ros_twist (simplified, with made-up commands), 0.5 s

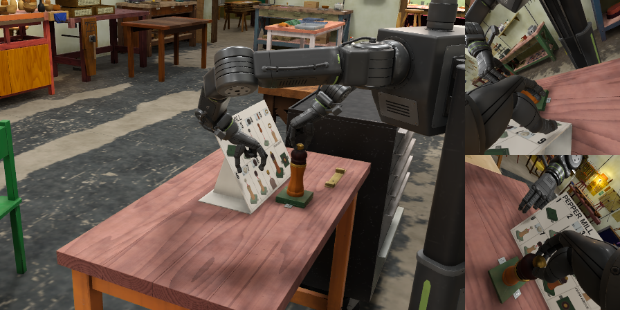R 394 105 185, -1 -1 -100, 55 83 -1, 17, tips 11 24 104, 21 53 105, 5 53 105, -8 35 47, -18 35 43. L 384 299 152, -10 -8 -99, 38 92 -11, 50, tips 12 -8 105, 20 -70 105, 5 -71 105, -8 -34 56, -18 -33 51. Base. Camera -707 1139 690, 77 -54 -34, -57 -82 4

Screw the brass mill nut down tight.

right_twist: {linear: {x: -0.002, y: 0.000, z: 0.001}, angular: {x: 0.00, y: 0.01, z: 0.73}}
right_gripper: {position: 0.022}
right_thumb: {thumb_x: -0.007, thumb_y: -0.034, thumb_z: 0.008}
right_index: {index_x: 0.003, index_y: 0.023, index_z: 0.005}
right_middle: {middle_x: 0.000, middle_y: 0.017, middle_z: 0.004}
right_ring: {ring_x: 0.002, ring_y: -0.002, ring_z: 0.002}
right_little: {little_x: 0.000, little_y: 0.000, little_z: 0.000}
left_twist: {linear: {x: 0.000, y: 0.001, z: 0.000}, angular: {x: 0.00, y: 0.00, z: 0.00}}
left_gripper: {position: 0.050}
left_thumb: {thumb_x: 0.000, thumb_y: 0.000, thumb_z: 0.000}
left_index: {index_x: 0.000, index_y: 0.000, index_z: 0.000}
left_middle: {middle_x: 0.000, middle_y: 0.000, middle_z: 0.000}
left_ring: {ring_x: 0.000, ring_y: 0.000, ring_z: 0.000}
left_little: {little_x: 0.000, little_y: 0.000, little_z: 0.000}
cmd_vel: {linear: {x: 0.000, y: 0.000}, angular: {z: 0.000}}
